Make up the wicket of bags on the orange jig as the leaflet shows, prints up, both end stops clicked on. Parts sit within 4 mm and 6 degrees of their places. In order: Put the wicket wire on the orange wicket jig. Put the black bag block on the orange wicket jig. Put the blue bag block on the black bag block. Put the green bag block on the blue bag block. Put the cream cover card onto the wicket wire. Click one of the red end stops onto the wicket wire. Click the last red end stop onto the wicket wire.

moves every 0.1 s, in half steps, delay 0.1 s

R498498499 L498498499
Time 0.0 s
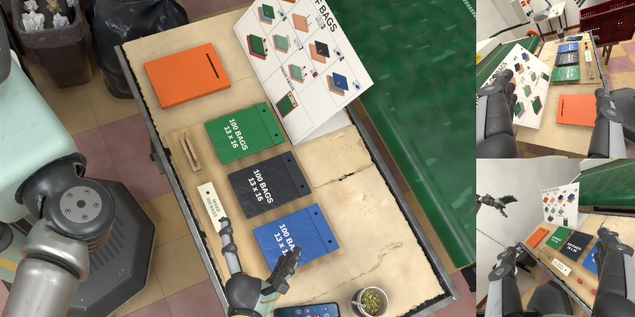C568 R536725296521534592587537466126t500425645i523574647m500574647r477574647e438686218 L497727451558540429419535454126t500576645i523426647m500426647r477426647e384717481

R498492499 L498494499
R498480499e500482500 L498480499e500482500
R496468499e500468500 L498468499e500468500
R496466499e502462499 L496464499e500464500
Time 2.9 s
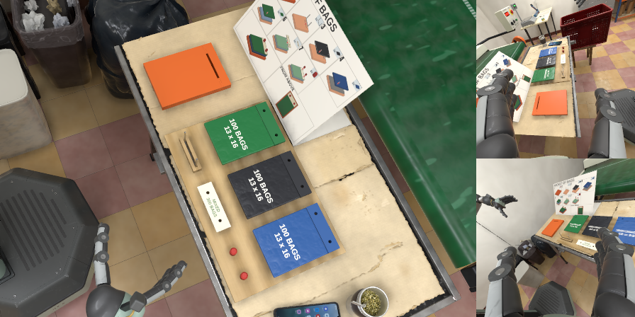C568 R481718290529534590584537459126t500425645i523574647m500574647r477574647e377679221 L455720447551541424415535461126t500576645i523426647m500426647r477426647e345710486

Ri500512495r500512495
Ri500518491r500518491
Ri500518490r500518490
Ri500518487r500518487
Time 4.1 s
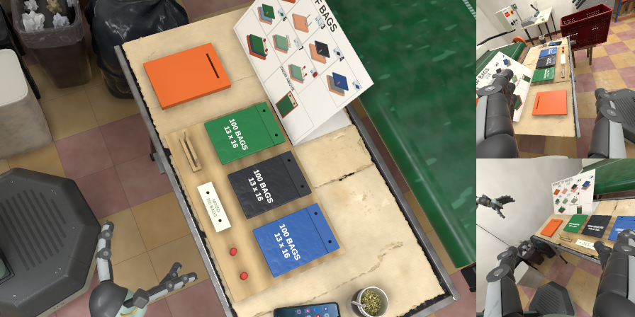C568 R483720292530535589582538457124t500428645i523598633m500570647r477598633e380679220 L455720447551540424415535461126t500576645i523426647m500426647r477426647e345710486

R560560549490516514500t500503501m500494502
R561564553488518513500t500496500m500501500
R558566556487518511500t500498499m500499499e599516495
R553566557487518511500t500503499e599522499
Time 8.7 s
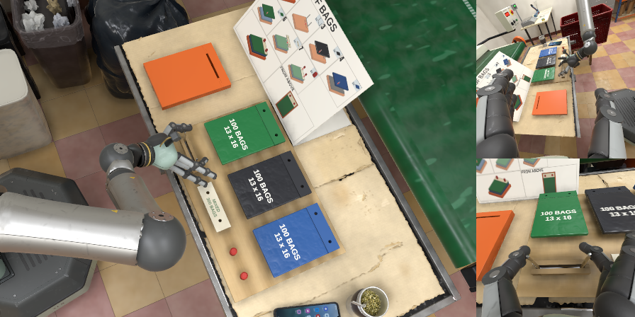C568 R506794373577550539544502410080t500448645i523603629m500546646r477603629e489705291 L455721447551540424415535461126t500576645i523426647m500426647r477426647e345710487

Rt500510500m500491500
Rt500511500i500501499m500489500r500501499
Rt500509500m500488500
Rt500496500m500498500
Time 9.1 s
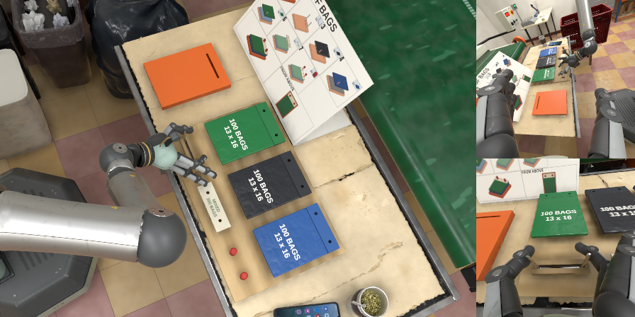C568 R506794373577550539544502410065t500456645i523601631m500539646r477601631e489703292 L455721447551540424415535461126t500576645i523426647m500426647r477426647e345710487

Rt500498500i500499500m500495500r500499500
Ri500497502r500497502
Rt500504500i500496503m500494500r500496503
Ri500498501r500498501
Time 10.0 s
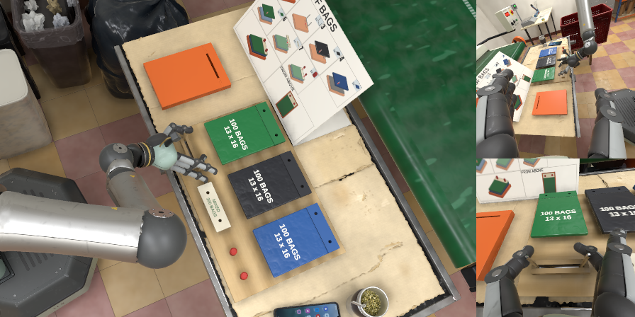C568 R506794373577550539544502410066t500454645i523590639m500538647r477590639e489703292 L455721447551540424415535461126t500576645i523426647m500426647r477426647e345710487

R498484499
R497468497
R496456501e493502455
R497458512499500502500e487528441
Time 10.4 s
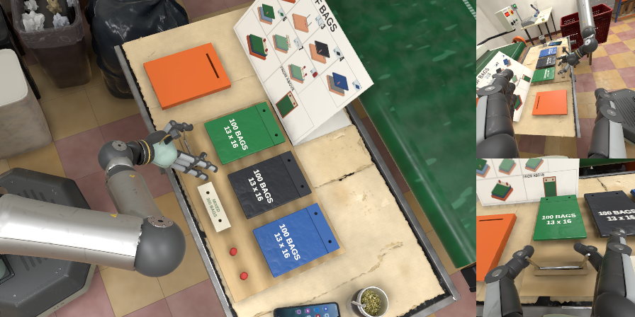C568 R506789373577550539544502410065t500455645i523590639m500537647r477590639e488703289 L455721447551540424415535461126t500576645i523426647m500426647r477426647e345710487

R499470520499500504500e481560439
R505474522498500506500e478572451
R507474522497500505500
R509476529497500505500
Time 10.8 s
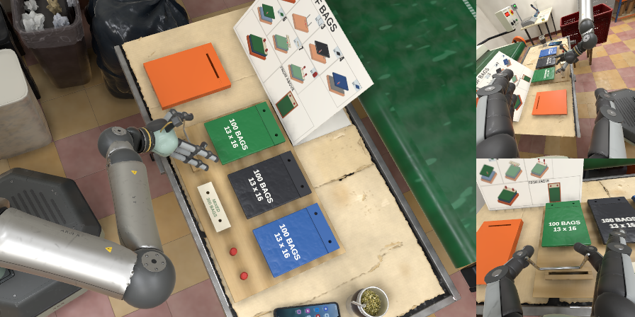C568 R506783378576553538544502410065t500454645i523590639m500537647r477590639e485713277 L455721447551540424415535461126t500576645i523426647m500426647r477426647e345710487

R512490542496500507500e488576532
R513498555496500509500e497562565
R512500563495500511500e496556580
R515502576495502513500
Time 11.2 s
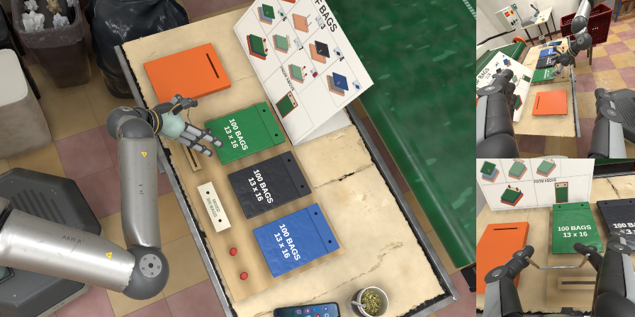C568 R509782390571560536544503410065t500454645i523590639m500537647r477590639e481732286 L455721447551540424415535461126t500576645i523426647m500426647r477426647e345710486

R517504591494502517500
R517506600491500518500
R517504602491500518500
R517502602493500519500
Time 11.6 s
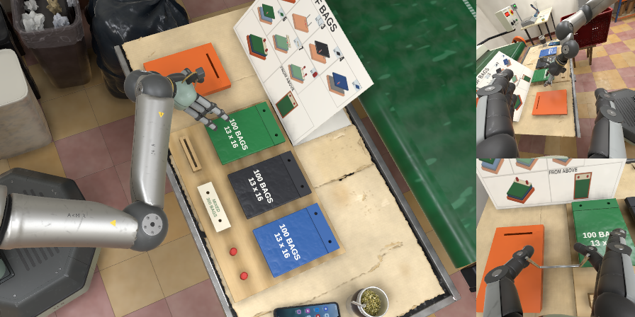C568 R513784412563571532543503410065t500455645i523590639m500537647r477590639e480737312 L455721447551540424415535461126t500576645i523426647m500426647r477426647e345710486

R517504600493500519500
R520506598494500517500
R523510595494500517500
R527520577495500513500
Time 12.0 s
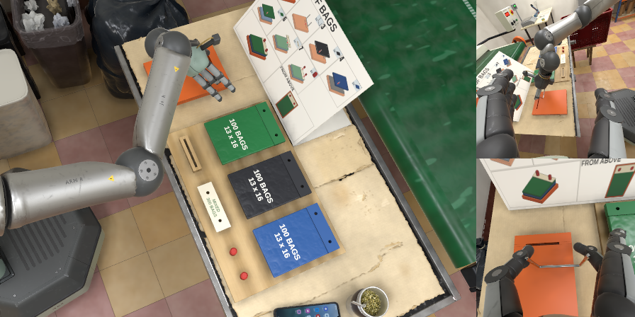C568 R517786431553580528542504409065t500454645i523590639m500537647r477590639e477732331 L455721448551540424415535461126t500576645i523426647m500426647r477426647e345710487

R530528558498500508500
R527526532
R520518511
R513506499
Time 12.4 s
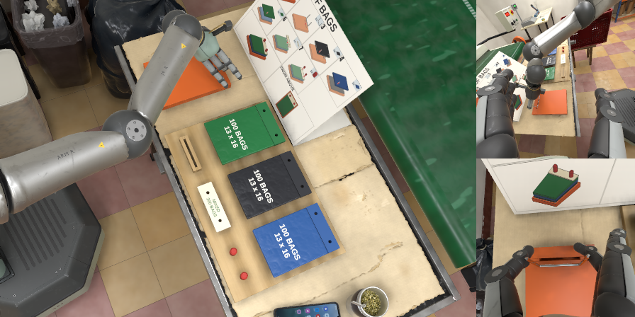C568 R522792443548584525541504409065t500454645i523590639m500537647r477590639e471726348 L455721448551540424415535461126t500576645i523426647m500426647r477426647e345710487

hold
R501498496
R499498498500500500500
hold
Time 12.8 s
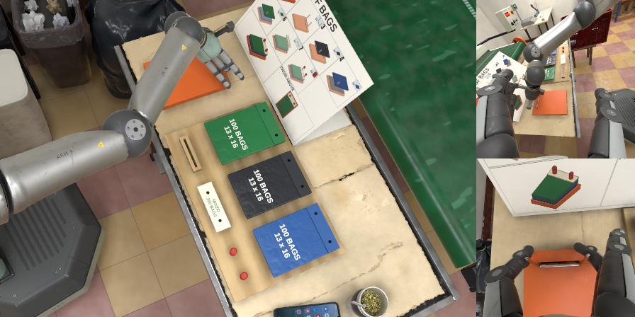C568 R523793443549583526542504409065t500454645i523590639m500537647r477590639e470726349 L455721447551540424415535461126t500576645i523426647m500426647r477426647e345710487

hold
R499498496
hold
hold
hold
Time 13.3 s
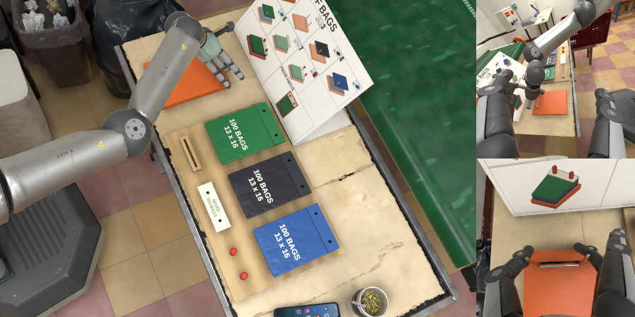C568 R523793443549583526542504409065t500454645i523590639m500537647r477590639e470726349 L455721448551540424415535461126t500576645i523426647m500426647r477426647e345710487

R499496496
hold
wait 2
R501498498
R501500498
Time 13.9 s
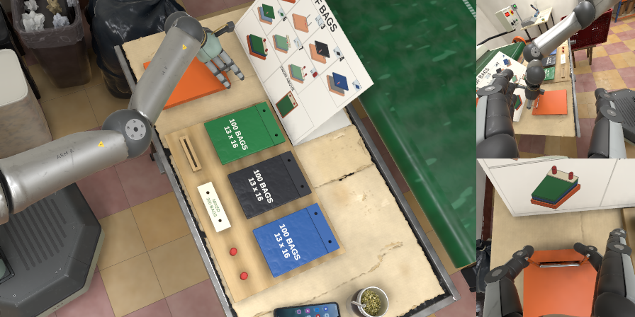C568 R523793443549583526542504409065t500454645i523590639m500537647r477590639e471726349 L455721448551540424415535461126t500576645i523426647m500426647r477426647e345710487

hold
R499502498
R501502498
R501502498e495492513
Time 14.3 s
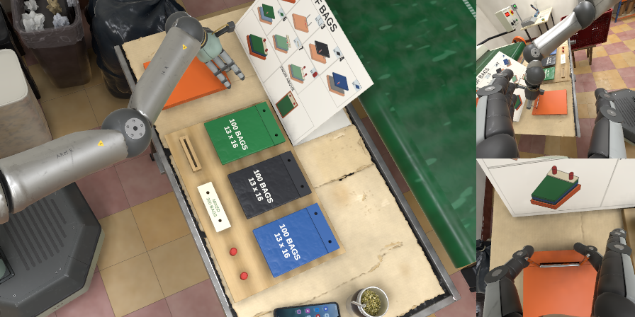C568 R524793443549583526542504409065t500454645i523590639m500537647r477590639e470726349 L455721448551540424415535461126t500576645i523426647m500426647r477426647e345710487

R502502499e494488515
R502504499e495488513
R501502498
R499500496
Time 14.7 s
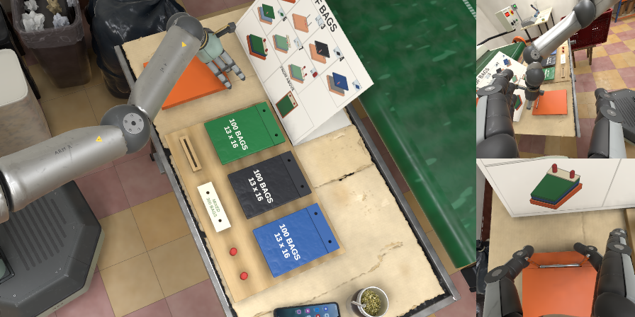C568 R524795444549583526542504409065t500454645i523590639m500537647r477590639e470724351 L455721448551540424415535461126t500576645i523426647m500426647r477426647e345710487

hold
R499500496500502500500
hold
hold
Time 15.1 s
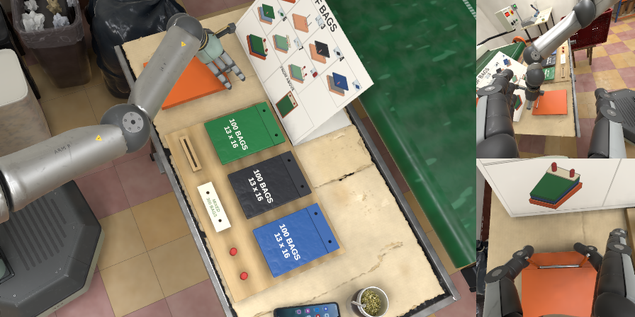C568 R525795444549583525541504409065t500454645i523590639m500537647r477590639e470724351 L455721447551540424415535461126t500576645i523426647m500426647r477426647e345710487

R491498494
R484498490
R480500489
R482504489
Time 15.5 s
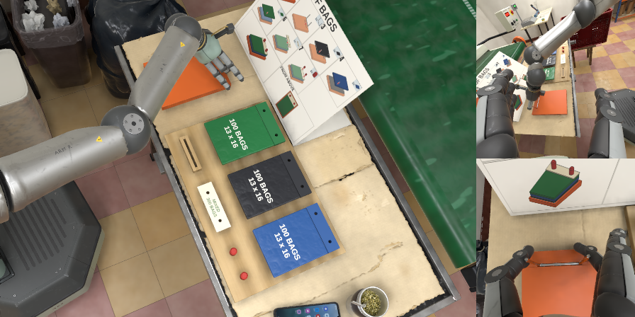C568 R523795443549583525541504409065t500455645i523590639m500537647r477590639e470724350 L455721448551540424415535461126t500576645i523426647m500426647r477426647e345710487

R486508492
R487510493
R493506494
R497502495t500504499i500504497m500494499r500504497
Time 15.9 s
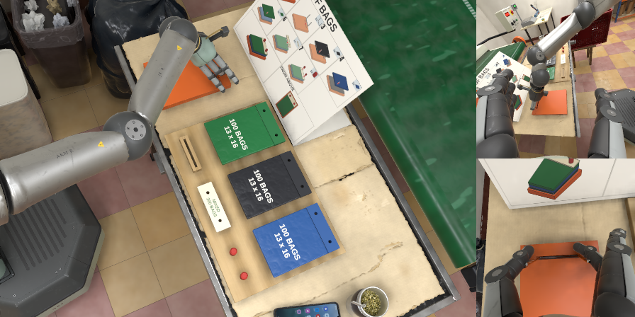C568 R520797442549583525541504409063t500455645i523590639m500536647r477590639e471726348 L455721448551540424415535461126t500576645i523426647m500426647r477426647e345710487

hold
Rt500504500
Rt500503500i500504497r500504497
Rt500495501i500506496m500505502r500506496
Rt500473499i500507494m500527501r500507494
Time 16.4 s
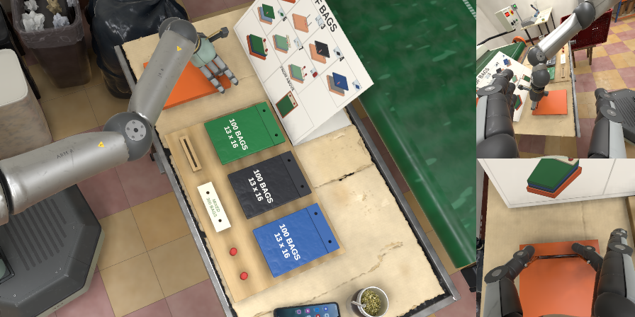C568 R520797442549584525541504409060t500456645i523591638m500534646r477591638e471727348 L455721448551540424415535461126t500576645i523426647m500426647r477426647e345710487

Rt500457492m500554491
Rt500449481i500507493m500554486r500507493
Ri500506494m500540483r500506494
Rm500522487
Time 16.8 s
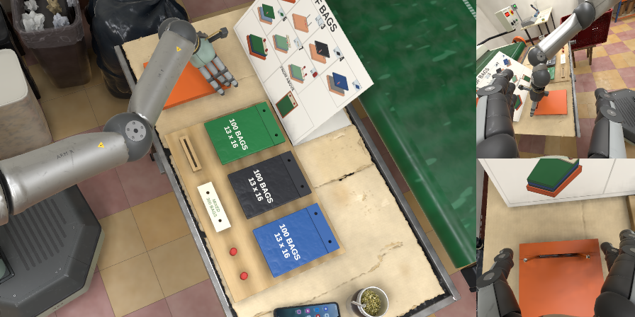C568 R520798442549584525541504409126t500413637i523599632m500587639r477599632e471727347 L455721448551540424415535461126t500576645i523426647m500426647r477426647e345710487

Rt500490492m500511492
Rt500495495
hold
hold
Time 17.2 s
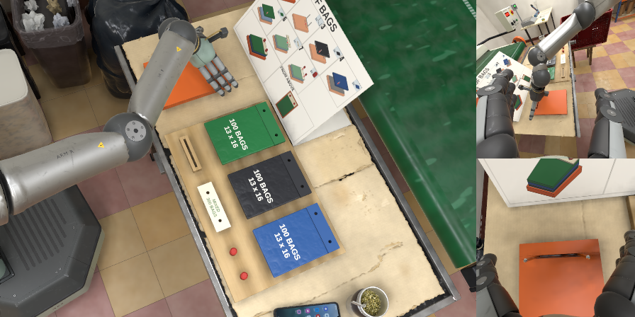C568 R520798442549583525541504409126t500399626i523601629m500602629r477601629e471727347 L455721448551540424415535461126t500576645i523426647m500426647r477426647e345710487

R499476498t500501501i500498502m500498501r500498502
R499450496t500505505i500494504m500494504r500494504
R500424492t500509508i500490506m500491506r500490506
R503416480501500498500t500511509i500488507m500489507r500488507
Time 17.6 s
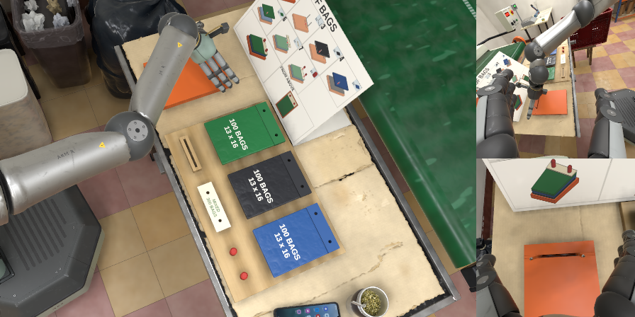C568 R520788441549583526541504409126t500402629i523596633m500597632r477596633e473723347 L455721448551540424415535461126t500576645i523426647m500426647r477426647e345710487

R516438448500500494500t500512509i500489507m500488507r500489507
R531472415498498491500t500512509i500489507m500490507r500489507e536510427
R538496400498496491500t500511508i500490507m500491506r500490507e534522410
R539502397498496491500t500504503i500496503m500496503r500496503
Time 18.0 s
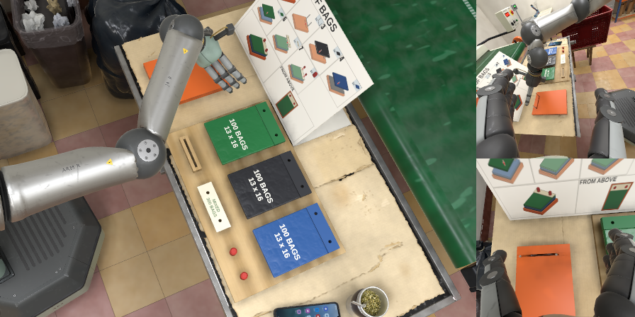C568 R525780429553581526542501409126t500413638i523584640m500586640r477584640e478722337 L455721448551540424415535461126t500576645i523426647m500426647r477426647e345710487

R539502397499498489500t500505503i500496503m500494504r500496503
R537502398499498489500t500504502i500499501m500498501r500499501
R536502402499498489500t500511505i500494502m500494502r500494502
R538502400501498490500t500502501i500498501m500498501r500498501
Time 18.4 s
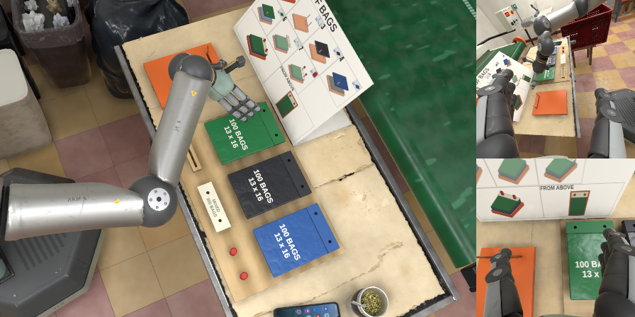C568 R535781404560576526544496410126t500420642i523579644m500579643r477579644e485725309 L455721447551540424415535461126t500576645i523426647m500426647r477426647e345710487

R539502399501496490500t500504502i500496502m500497502r500496502
R539502399499496489500t500509504i500493503m500494503r500493503
R536506400499496489500t500497499i500501500m500501500r500501500
R536508400501498490500t500496498m500502499
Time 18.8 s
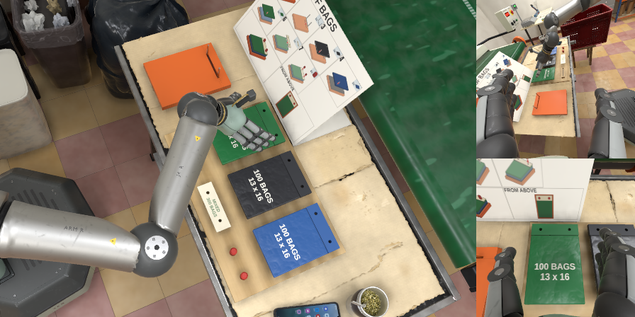C568 R543781385564572527546493411126t500426645i523574646m500575646r477574646e485723291 L455721447551540424415535461126t500576645i523426647m500426647r477426647e345710487

R536512402501498490500
R537516404499496487500i500502499r500502499
R535524406499496489500
R533526414501498490500
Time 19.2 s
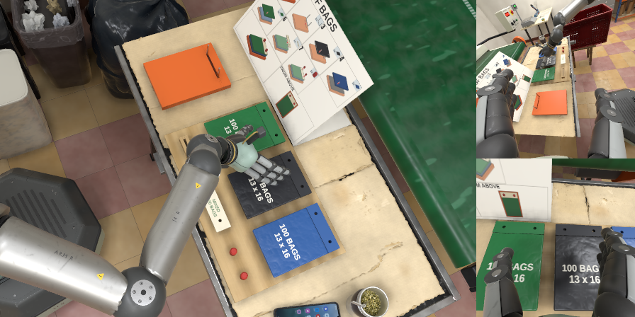C568 R551785364569566528547489412126t500420642i523578645m500578644r477578645e481720270 L455721447551540424415535461126t500576645i523426647m500426647r477426647e345710487

R524524432500498492500e485482461
R516516455500498494500e497474481
R508506477e502482494
hold
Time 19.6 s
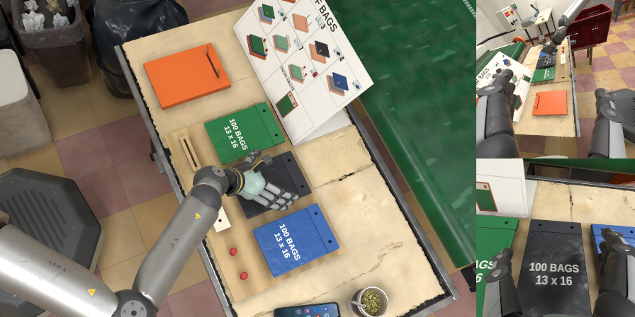C568 R556790350572563529548486413126t500420642i523578644m500578644r477578644e477716260 L455721447551541424415535461126t500576645i523426647m500426647r477426647e345710487

hold
hold
R499498498
R498500499
R498510501
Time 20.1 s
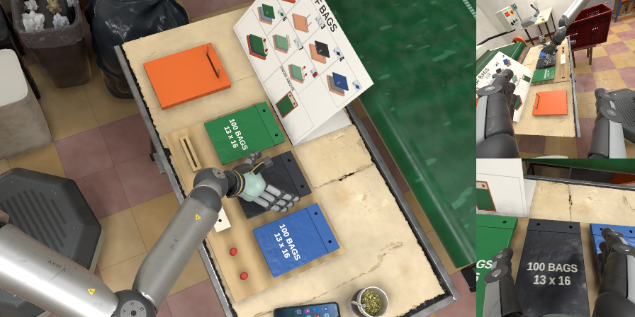C568 R556790350572563529547486413126t500420642i523578644m500578644r477578644e477716260 L455721447551540424415535461126t500576645i523426647m500426647r477426647e345710487

R499520504e505506512
R499526502502500501500e508502517
R499526502e508502517
R498522501e505504512
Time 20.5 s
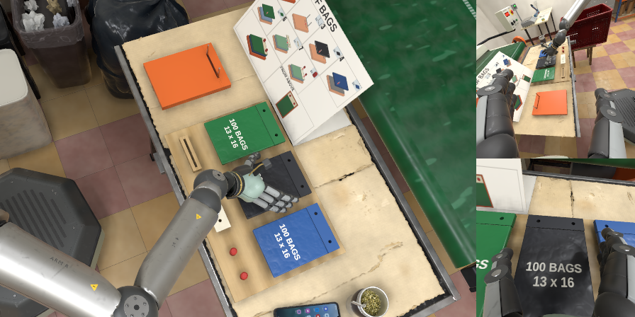C568 R557796351572563530547487413126t500420642i523578644m500578644r477578644e478716262 L455721447551541424415535461126t500576645i523426647m500426647r477426647e345710487

R498516499e504504509
hold
hold
hold
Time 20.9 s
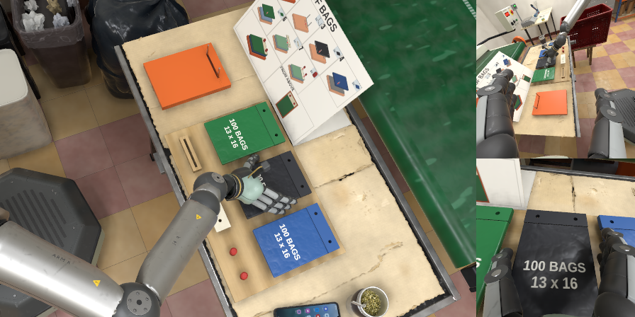C568 R556798351572563530547487413126t500420642i523578644m500578644r477578644e478717263 L455721447551540424415535461126t500576645i523426647m500426647r477426647e345710487

hold
hold
R498498501
R497498503
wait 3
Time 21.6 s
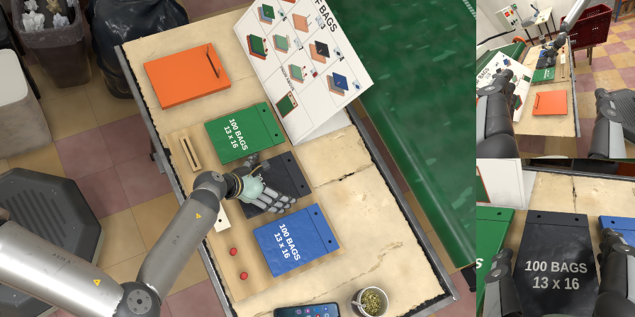C568 R556798352572563530547487413126t500420642i523578644m500578644r477578644e478717264 L455721447551540424415535461126t500576645i523426647m500426647r477426647e345710487

Rt500502500r500494501
Rt500510504
Rt500510504r500494501
Rt500510504r500493501
Rt500507503r500492502
Rr500490502
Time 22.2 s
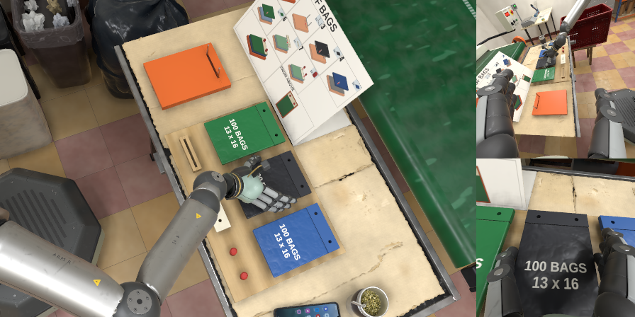C568 R556798352572563530547487413126t500428645i523578644m500578644r477572645e478717264 L455721447551540424415535461126t500576645i523426647m500426647r477426647e345710487

Rt500505501r500488503
Rt500503500r500487503
hold
Rt500505501
Rt500507502
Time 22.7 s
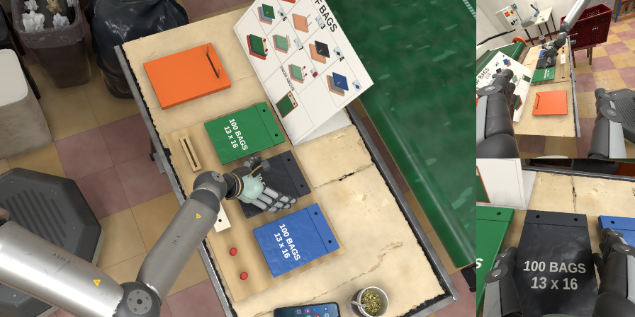C568 R556798352572563530547487413126t500427644i523578644m500578644r477569646e478717264 L455721447551540424415535461126t500576645i523426647m500426647r477426647e345710487

hold
R498496499
R498478499
R496456501
R486436515
R473426532
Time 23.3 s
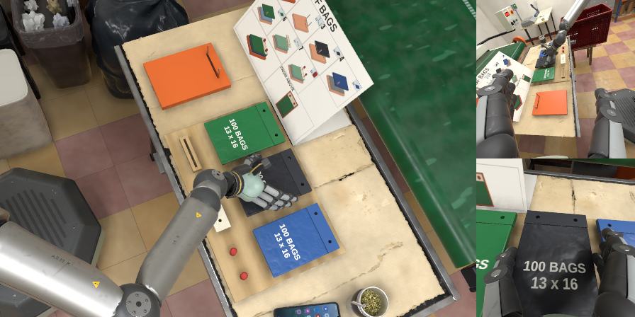C568 R556794352572563530548487413126t500427644i523578644m500578644r477569646e478715262 L455721447551541424415535461126t500576645i523426647m500426647r477426647e345710487

R458446559
R446474581
R439490590
R439494592
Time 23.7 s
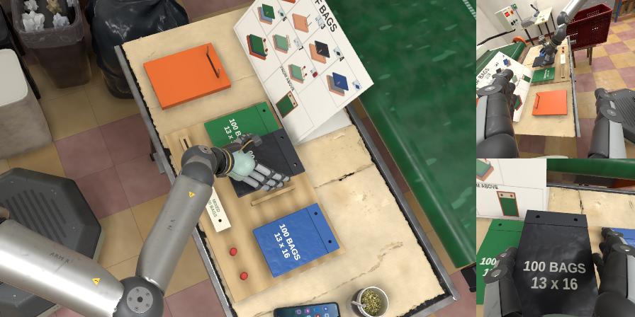C568 R546783366572563530548487413126t500427644i523578644m500578644r477569646e482714271 L455721447551540424415535461126t500576645i523426647m500426647r477426647e345710487

R437496589
R435496589
R438496587
R437494589
